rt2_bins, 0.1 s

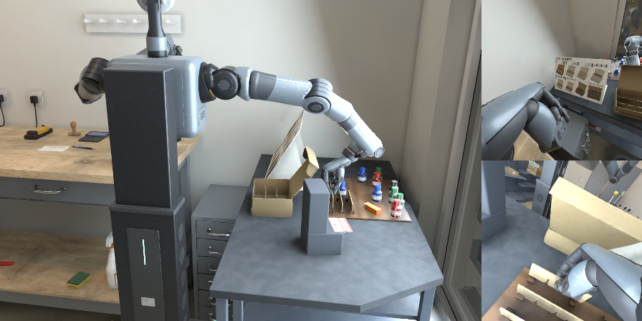R 243 -588 72, -21 0 -98, -4 100 0, 0, tips 17 40 123, 24 55 125, 6 55 124, -13 40 65. L 420 -19 396, -26 -19 -95, -78 62 9, 0, tips 24 -44 80, 23 -47 124, 6 -44 75, -13 -40 67. Base. Camera -1327 -502 723, 93 16 -33, 17 -99 0

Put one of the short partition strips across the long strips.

0 135 128 148 130 123 131 255 128 128 128 128 128 128 128 128 128 128 128 127 128 128 128 128 128 128 255 128 128 128 128 128 128 128 128 128 128 128 128 128 128 128
